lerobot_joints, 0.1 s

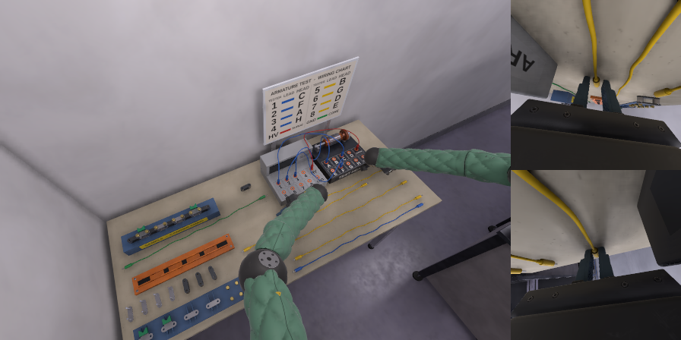R joints 60 56 -99 67 46 -79 -47, 727 -772 816, -15 -69 -70, 98 -22 0, 12. L joints 68 -13 -119 49 60 -95 -33, 797 -153 816, 22 67 -71, -95 32 0, 22. Torso joints 892. Base. Camera 439 153 1867, 50 -27 -82, -53 -85 -4
{"right_j1.pos": 60.3, "right_j2.pos": 56.4, "right_j3.pos": -98.5, "right_j4.pos": 66.8, "right_j5.pos": 45.8, "right_j6.pos": -79.4, "right_j7.pos": -46.7, "right_grip.pos": 10, "left_j1.pos": 68.3, "left_j2.pos": -12.5, "left_j3.pos": -118.6, "left_j4.pos": 49.4, "left_j5.pos": 60.3, "left_j6.pos": -94.8, "left_j7.pos": -33.5, "left_grip.pos": 20, "t1.pos": 892.2, "forward.pos": 0.0, "left.pos": 0.0, "turn_left.pos": 0.0}

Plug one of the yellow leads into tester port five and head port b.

{"right_j1.pos": 60.3, "right_j2.pos": 56.4, "right_j3.pos": -98.5, "right_j4.pos": 66.6, "right_j5.pos": 45.8, "right_j6.pos": -79.2, "right_j7.pos": -46.8, "right_grip.pos": 0, "left_j1.pos": 68.2, "left_j2.pos": -12.6, "left_j3.pos": -118.7, "left_j4.pos": 49.2, "left_j5.pos": 60.3, "left_j6.pos": -94.7, "left_j7.pos": -33.6, "left_grip.pos": 20, "t1.pos": 891.8, "forward.pos": 0.2, "left.pos": -0.1, "turn_left.pos": 0.0}
